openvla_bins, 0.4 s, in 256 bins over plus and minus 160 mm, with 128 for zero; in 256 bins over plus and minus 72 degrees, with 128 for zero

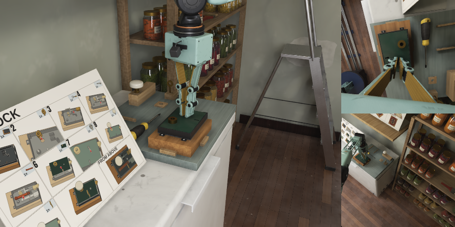R 51 -15 1080, 0 90 43, -76 -28 59, 7. Camera 559, 0 -90 -43

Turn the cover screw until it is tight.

128 128 128 128 174 150 21
